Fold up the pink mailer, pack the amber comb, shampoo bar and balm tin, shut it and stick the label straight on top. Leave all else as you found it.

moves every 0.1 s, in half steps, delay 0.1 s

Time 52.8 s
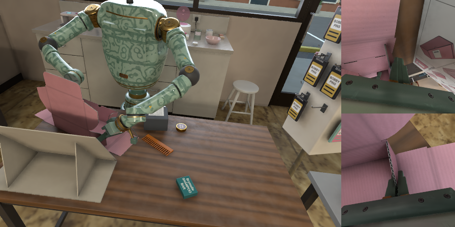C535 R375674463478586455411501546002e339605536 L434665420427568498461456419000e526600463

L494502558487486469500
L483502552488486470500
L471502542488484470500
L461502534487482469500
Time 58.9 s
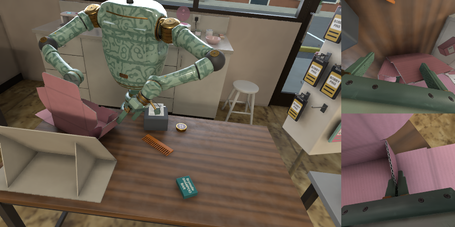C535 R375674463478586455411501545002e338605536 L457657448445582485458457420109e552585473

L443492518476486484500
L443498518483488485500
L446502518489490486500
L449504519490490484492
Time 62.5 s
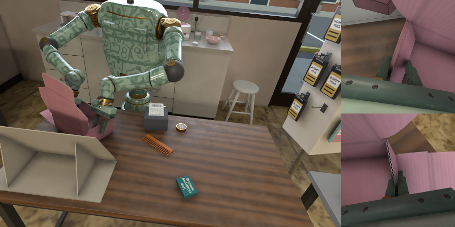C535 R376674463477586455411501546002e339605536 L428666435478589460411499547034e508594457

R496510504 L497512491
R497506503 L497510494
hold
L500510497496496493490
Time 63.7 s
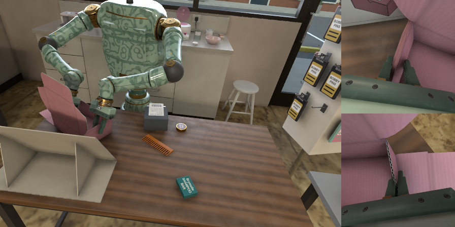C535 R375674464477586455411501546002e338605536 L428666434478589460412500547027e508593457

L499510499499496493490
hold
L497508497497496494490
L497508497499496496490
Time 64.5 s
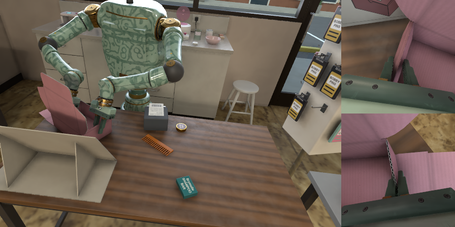C535 R375674464477586455411500546002e338605536 L428666434478589460412500547023e508593457

hold
L496508498499496496490
hold
L496508498499496496490
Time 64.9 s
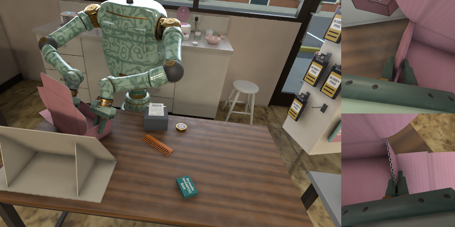C535 R375674464477586455411500546002e338605536 L428666434479589460412500547021e508593457

L496508498499496496491
L496508498499494496491
L494508500499494496492
L494508500500494497492
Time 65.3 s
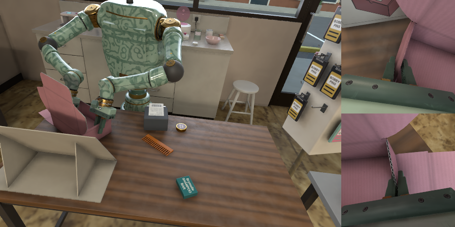C535 R374674464477586455412500547002e338605536 L428666434479589460412501547015e508593457

R508508500 L494508500500496497503
R508514500 L494510500
R507520502 L494512497499494496517
R506526500
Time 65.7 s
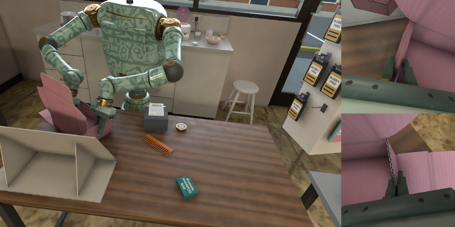C535 R374674464477586455412500547002e338605536 L428666434479589460412501547020e507593457

R504530502 L499508487497500497500
L494506473499510499500
L488504459500516500500
L486502453500520500500
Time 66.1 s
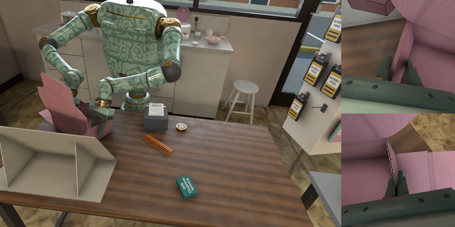C535 R375674463477586455411500546002e339605536 L427668433480589459413502549035e505594457

L487500460500518500500
L492500474
hold
hold
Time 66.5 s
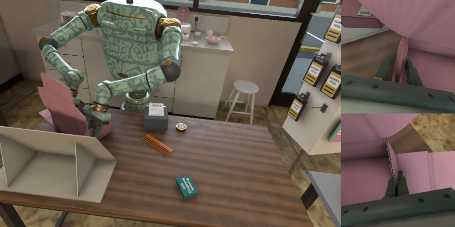C535 R375674463477586455412500547002e339605536 L424668427475589463419502558035e505593457

L503502492499498499495
hold
L503504492
hold
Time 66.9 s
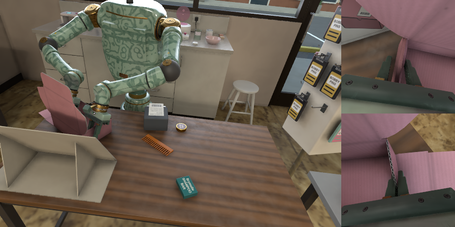C535 R375674463477586455411500547002e339605536 L424668426475589462418502558031e504593457

L503502492500500500489
R504524502
R503520503 L504498490499500499489
R503516503
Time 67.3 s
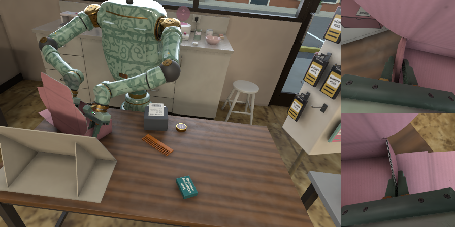C535 R375674463477586455411501546002e339605536 L424668427475589463419501558021e505594457

R503512503 L506496492499498499494
R503508503 L506494492499498499494
R501506504 L503494494499500499495
L502496496499500499495
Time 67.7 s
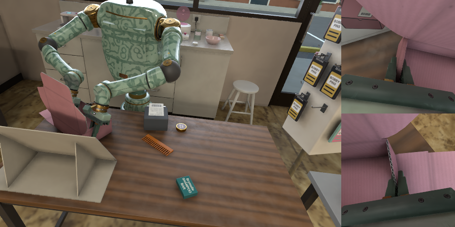C535 R375674463478586455411502546002e339605536 L424667426475589463418502558009e505593457

L503496497
hold
hold
hold
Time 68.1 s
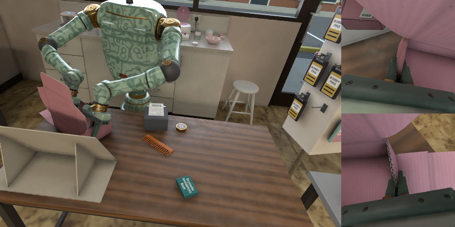C535 R375674463478586454411502546002e338605536 L424667426476589462419503558008e505593457

hold
L500498497500500500508
L500510497
L501526499
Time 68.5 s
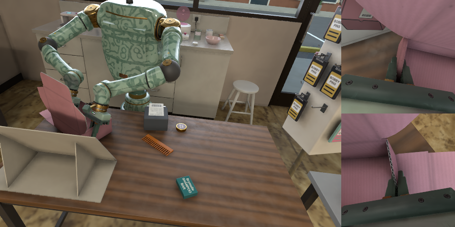C535 R375674463478586454411502546002e338605537 L424667426476589462419503558009e504593457

R501504504 L501532499500498500508
L503530500
hold
L503518500
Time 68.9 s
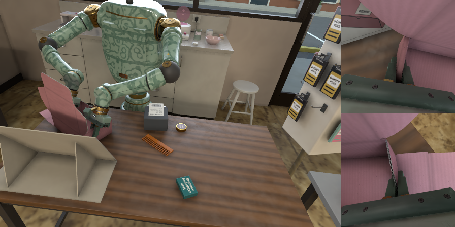C535 R375674463478587455411501546002e339605536 L424671426475589463419501558010e504595457

L500520500
L500522500
L500522500
L501524499
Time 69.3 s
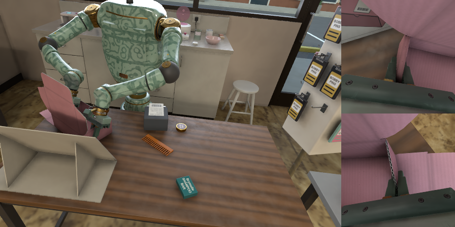C535 R375674463478587455411501545002e339605536 L424671426475590463419501558010e504595457

hold
hold
R501506501 L499520499496500501510
R501512501 L499510499496500501508
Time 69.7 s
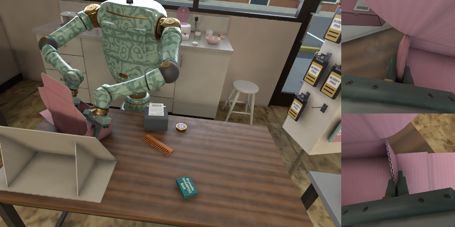C535 R375674463478587455411501545002e339605536 L424672426476590464418502558009e503595457

R501518501 L500500500496500501518
R501524501 L499488499
R500530503 L499482499494500503500
L500484497493500501500
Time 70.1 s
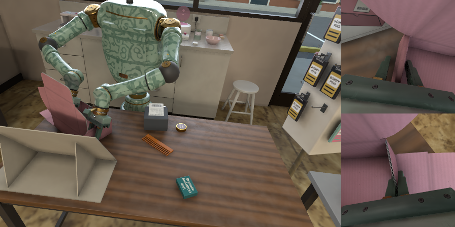C535 R375674463478586455411501545002e339605536 L424671426476590464419502558036e504595457

L503494494493500501500
L502500496496500501500
L502502496
hold
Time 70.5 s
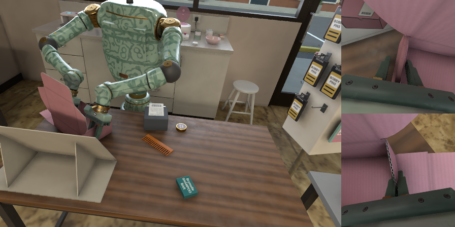C535 R375674463478586455411501545002e338605537 L425669426475588460419503558036e505594457

L500502497500500500494
L500502497
L500504497
hold
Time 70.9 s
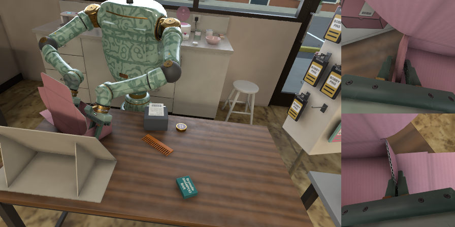C535 R375674463478586455411501545002e338605537 L425669426475588460419503558030e505595457

L500502497500500500490
R501526501 L500500497
R501522501 L500498497500500500490
R501518501
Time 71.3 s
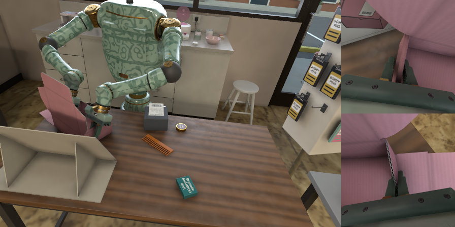C535 R375674463478586455411501545002e338605536 L425669426474588460419503558020e506595457

R500514503 L502496496500500500489
R500510503 L502494496
R500506503 L502494496
hold
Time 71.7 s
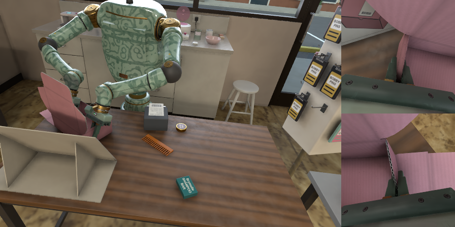C535 R375674463478586454411502545002e338605537 L425669426474588460419503559008e506595457

hold
L501496499500500500500
hold
hold
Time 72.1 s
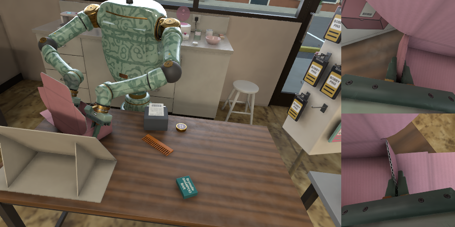C535 R375674463479586454411502545002e338605537 L425668426475588460419503558008e506594457

L500500500500500500508
L500510500
L499522499
L500524500
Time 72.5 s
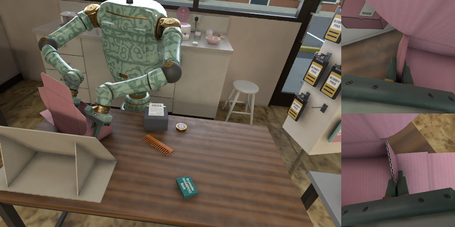C535 R375674463478587455411501545002e338605536 L425669426474588460419502559009e506595457

L500522500500500497508
L500522500
L500522500
L500522500
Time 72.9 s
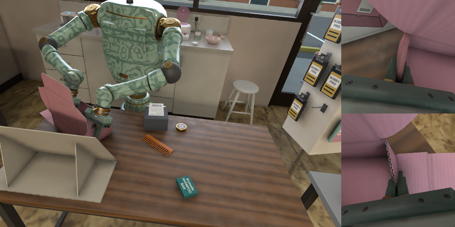C535 R375674463478587455411501545002e339605536 L425671426474589462419502559009e506596457

L499524499496500498500
L499524499
hold
hold
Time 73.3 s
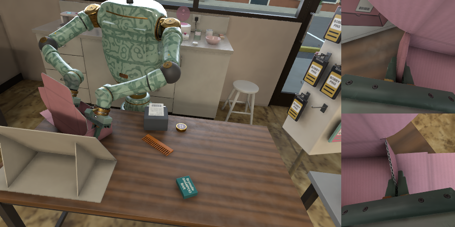C535 R375674463478587455411501545002e339605536 L425671426475589462419502559010e505596457

hold
hold
L497524497
L497528497
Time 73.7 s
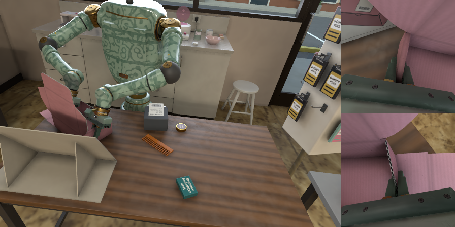C535 R375674463478587455411501545002e339605536 L425672426475589462419502559009e505596457

L497530497
hold
L497530497
L497530497
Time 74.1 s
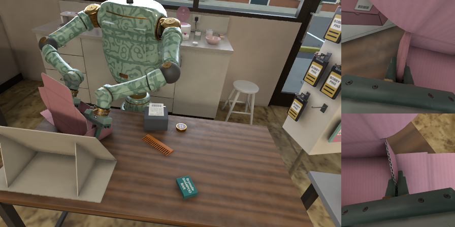C535 R375674463478587455411501545002e339605536 L425672426475590463419502559010e505596458

hold
L497532497
hold
hold
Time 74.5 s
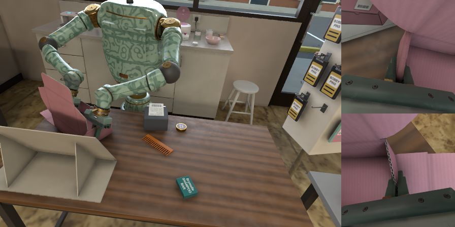C535 R375674463478587455411501545002e339605536 L425672426476590463419502559010e504596458

hold
hold
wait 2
R500502503506500497500 L497520497
R500498503507500496500 L497512497
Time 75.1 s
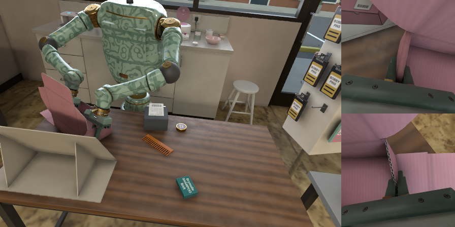C535 R375674463478587455411501545002e339605536 L425672426476590464419502559009e504596457

R501496501509500495500
R501494501506500494500 L497510497
R501494501504500496500
L499512496
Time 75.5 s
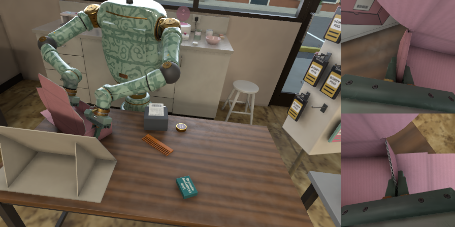C535 R375673464481589459411502545002e338604536 L425672426475590463419502559010e505596457

R501498499 L499516496
L499518496
L499522496
L499524496
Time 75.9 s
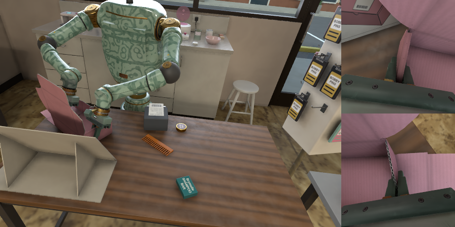C535 R375673464481590460411502545002e338603536 L425672426475590463420502559010e505596457

L499526496
L499528496
hold
L499528496
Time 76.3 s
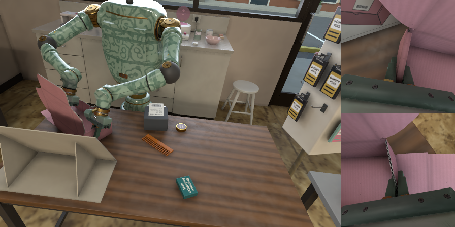C535 R375673464481590460411502545002e338603536 L425672426475590463419502559010e504596458

hold
hold
hold
hold
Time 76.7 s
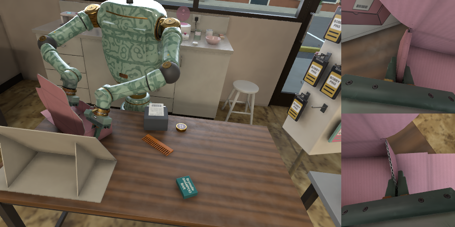C535 R375673464481590460411502545002e338604536 L425672426475590463419502559010e504596458

L500530494
L500532494
L500534494
hold
L500536494
hold
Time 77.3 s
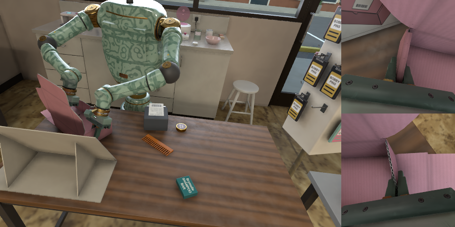C535 R375673464481590460411502545002e338604536 L425672426475590464419502559010e504596458

hold
hold
hold
hold
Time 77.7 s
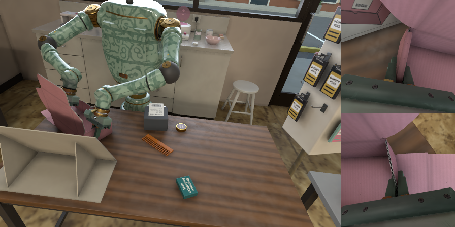C535 R375673464481590460411502545002e338604536 L425673426476590464419502559010e504596458

L499530493490498504510
L500524494490498504512
L499518496
L499510496490498504504
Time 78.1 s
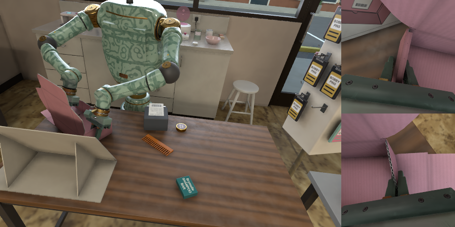C535 R375673464481590460411502545002e338604536 L425673426476590464419502559022e504596457

L499502496
L499496496
hold
L499500499
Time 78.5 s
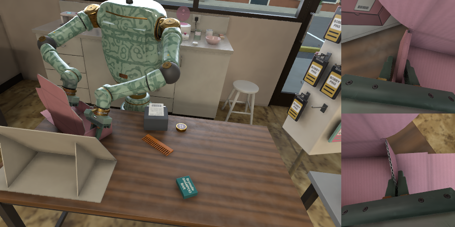C535 R375673464481590460411502545002e338604536 L425672426476589462419503559026e505596457

hold
hold
L499508501499500501497
L499514501499500501496
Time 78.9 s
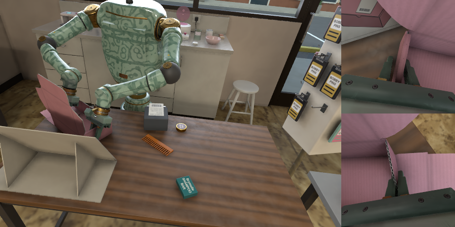C535 R375673464481590460411501545002e338603536 L425671426475589461419503559026e505596457

L500516500499500501497
L500520500
L500524500496498501497
L500526500
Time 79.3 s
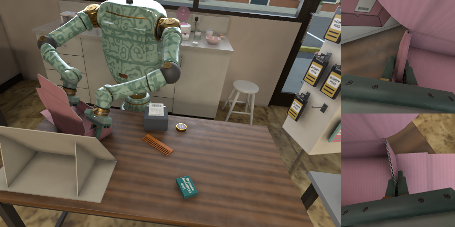C535 R375673464481590460411501545002e338603536 L425672426475589462419502559020e505596458

L500526500
hold
hold
hold
